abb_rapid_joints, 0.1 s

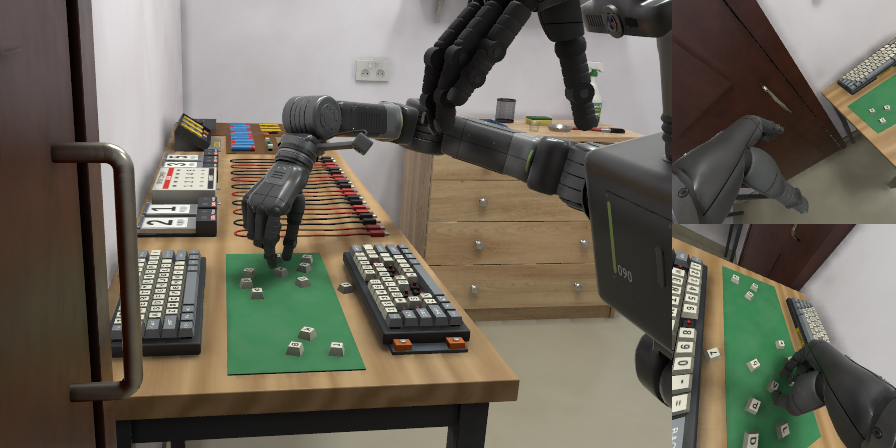R joints 116 54 -91 94 104 -61 -12, 585 -205 33, 0 0 -100, 63 78 0, 11, tips 15 28 125, 15 65 125, 6 44 74, -10 40 66, -21 39 59. L joints 153 55 -83 92 97 -106 39, 462 299 320, 0 0 -100, -100 0 0, 96, tips 15 12 123, 21 -106 124, 4 -106 125, -13 -107 122, -28 -104 102. Torso joints 128. Base. Camera 678 793 387, -17 -94 -29, -99 16 4
T_ROB_R: MoveAbsJ [115.7,53.8,-91.4,94.1,104.1,-60.7,-12.0], vmax, fine, tool0;
T_ROB_R: g_MoveTo 11.1;
T_ROB_R: Set_thumb [14.8,28.5,124.8];
T_ROB_R: Set_index [15.0,65.4,125.5];
T_ROB_R: Set_middle [6.5,43.8,74.3];
T_ROB_R: Set_ring [-10.1,40.0,66.1];
T_ROB_R: Set_little [-21.1,38.7,59.1];
T_ROB_L: MoveAbsJ [152.7,54.9,-82.6,92.3,97.3,-106.1,38.9], vmax, fine, tool0;
T_ROB_L: g_MoveTo 96.0;
T_ROB_L: Set_thumb [15.1,12.0,123.1];
T_ROB_L: Set_index [21.1,-105.7,124.2];
T_ROB_L: Set_middle [4.0,-106.2,125.3];
T_ROB_L: Set_ring [-12.5,-106.9,121.5];
T_ROB_L: Set_little [-28.1,-104.4,102.2];
Set_torso [128.2];
Set_base [0.0,0.0,0.0];

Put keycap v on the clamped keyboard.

T_ROB_R: MoveAbsJ [114.8,54.4,-91.6,94.9,103.3,-59.2,-11.4], vmax, fine, tool0;
T_ROB_R: g_MoveTo 5.1;
T_ROB_R: Set_thumb [14.8,34.5,124.8];
T_ROB_R: Set_index [15.0,60.4,125.5];
T_ROB_R: Set_middle [6.3,43.7,74.0];
T_ROB_R: Set_ring [-10.2,40.1,66.3];
T_ROB_R: Set_little [-20.7,38.8,59.1];
Set_base [-0.1,0.1,0.0];
